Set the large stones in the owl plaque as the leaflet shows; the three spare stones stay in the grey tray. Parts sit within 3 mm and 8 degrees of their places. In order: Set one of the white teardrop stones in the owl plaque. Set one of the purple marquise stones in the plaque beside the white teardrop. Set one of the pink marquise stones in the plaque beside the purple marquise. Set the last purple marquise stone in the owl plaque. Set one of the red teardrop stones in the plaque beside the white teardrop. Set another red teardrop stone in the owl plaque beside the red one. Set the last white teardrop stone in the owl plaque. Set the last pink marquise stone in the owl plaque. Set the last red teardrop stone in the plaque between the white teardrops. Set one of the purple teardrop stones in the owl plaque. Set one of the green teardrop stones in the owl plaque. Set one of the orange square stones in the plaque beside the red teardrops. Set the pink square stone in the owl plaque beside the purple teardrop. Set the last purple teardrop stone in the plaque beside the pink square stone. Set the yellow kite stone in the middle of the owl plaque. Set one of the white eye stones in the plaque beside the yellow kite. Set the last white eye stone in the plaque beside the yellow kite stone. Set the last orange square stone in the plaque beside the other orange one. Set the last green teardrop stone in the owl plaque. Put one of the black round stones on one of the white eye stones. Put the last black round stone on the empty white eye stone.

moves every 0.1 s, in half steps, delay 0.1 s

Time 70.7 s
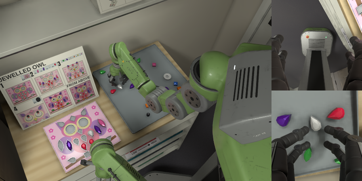C556 R491793458500600500404500474029t518478647i518523647m482523647r482477647e539743399 L483769324500600500511500599126t518574647i518426647m482426647r482574647e542724278

R501510497
R501520497
R502520499
R502512499
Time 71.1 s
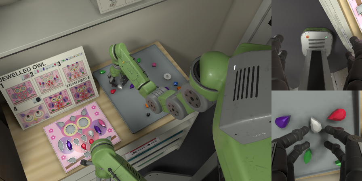C556 R491797458500600500404500474031t518477647i518524647m482524647r482477647e539744399 L483769324500600500511500599126t518574647i518426647m482426647r482574647e542724278

R504506499
hold
R501498497
hold
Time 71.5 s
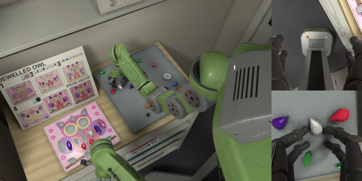C556 R491798458500600500404500474031t518477647i518524647m482524647r482477647e539744399 L483769324500600500511500599126t518574647i518426647m482426647r482574647e542724278

Rt500503500i500496500m500496500r500503500
Rt500505500i500494500m500494500r500505500
Rt500505500r500505500
Rt500505500i500494500m500494500r500505500
Rt500501499i500498499m500497499r500502499
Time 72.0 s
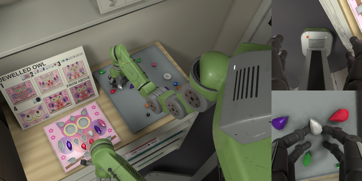C556 R491798458500600500404500474021t518482647i518519647m482519647r482481647e539744399 L483769324500600500511500599126t518574647i518426647m482426647r482574647e542724278

Rt500503499i500495498m500495498r500504499
R501496497
R501486497t500504499i500495499m500497499r500503499
R501474496
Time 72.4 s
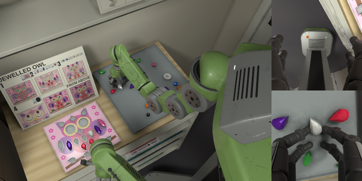C556 R491798458500600500404500474019t518482646i518517646m482514645r482485646e539744399 L483769324500600500511500599126t518574647i518426647m482426647r482574647e542724278

R496466489
R488464474m500499500r500501500
R472470452500502500500
R459482429500504500500
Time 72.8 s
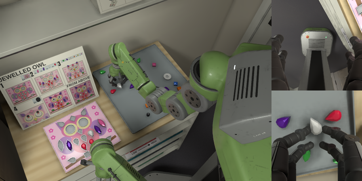C556 R489791455500600500403500474019t518483646i518517647m482512645r482486645e538744397 L483769324500600500511500599126t518574647i518426647m482426647r482574647e542724278

R446490408500506500500
R439496391500506500500
R434498382498506501500
R432498383498506501500
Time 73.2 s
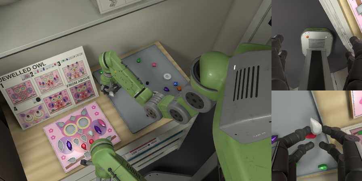C556 R477790435500600501403500478019t518483646i518517647m482512645r482486645e536745388 L483769324500600500511500599126t518574647i518426647m482426647r482574647e542724278

R432500383498506501500
R432498383498506501500
R432498383498506501500
R432498383498506501500
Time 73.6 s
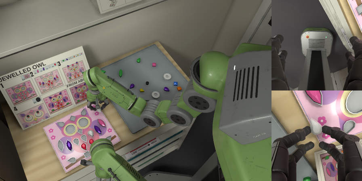C556 R462789410500600500402500482019t518483646i518517647m482512645r482486645e530745380 L483769324500600500511500599126t518574647i518426647m482426647r482574647e542724278

R434498382498506501500
R435496386501506502500
R441498399499506503500
R451498417499504503500
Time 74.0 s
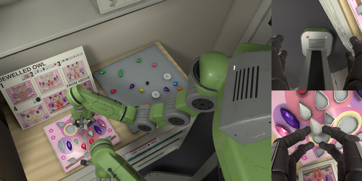C556 R448790386501600501401501487019t518483646i518517647m482512645r482486645e521742373 L483769324500600500511500599126t518574647i518426647m482426647r482574647e542724278

R467502443
R481506466498502501500
R493508485
R499506496
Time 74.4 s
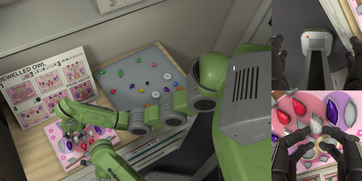C556 R441791375501600500401501489019t518483646i518517647m482512645r482486645e517740370 L483769324500600500511500599126t518574647i518426647m482426647r482574647e542724278

R502504499
R503502501501500502500
R502500499
hold
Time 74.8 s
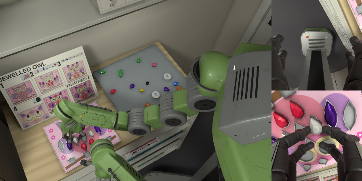C556 R441792375500600500401500489019t518483646i518517647m482512645r482486645e517740370 L483769324500600500511500599126t518574647i518426647m482426647r482574647e542724278

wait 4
R503498501
hold
hold
hold
R502510499500498500500
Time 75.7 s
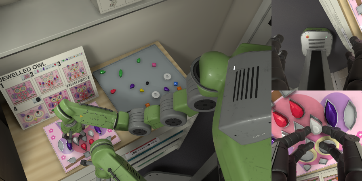C556 R441792376500600500401500489019t518483646i518517647m482512645r482486645e517740370 L483769324500600500511500599126t518574647i518426647m482426647r482574647e542724278

R500518500500496500500
R500518500
R503512501
R504508499
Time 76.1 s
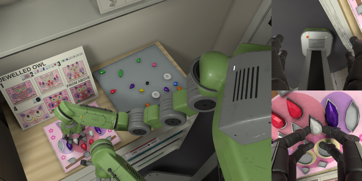C556 R441796376500600500401500487019t518483646i518517647m482512645r482486645e517740370 L483769324500600500511500599126t518574647i518426647m482426647r482574647e542724278

hold
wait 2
R502500499t500503499
Rt500501500i500499500
Rt500499500i500501500m500501500
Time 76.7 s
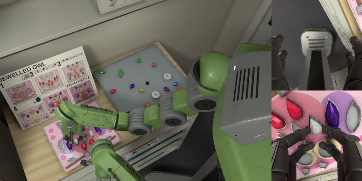C556 R441796376500600500401500487019t518483646i518517647m482512645r482487645e518740370 L483769324500600500511500599126t518574647i518426647m482426647r482574647e542724278

Rt500498500i500501500m500502500r500499500
Rt500498500i500502500m500503500r500497500
Rt500497500i500503500m500503500r500496500
Rt500497500i500504500m500504500r500494501
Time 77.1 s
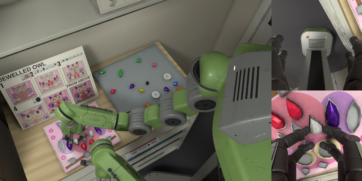C556 R441796376500600500401500487023t518480647i518519647m482514645r482486644e518740370 L483769324500600500511500599126t518574647i518426647m482426647r482574647e542724278

Rr500494501
Rr500494501
Ri500503500r500495501
R502498499r500496501
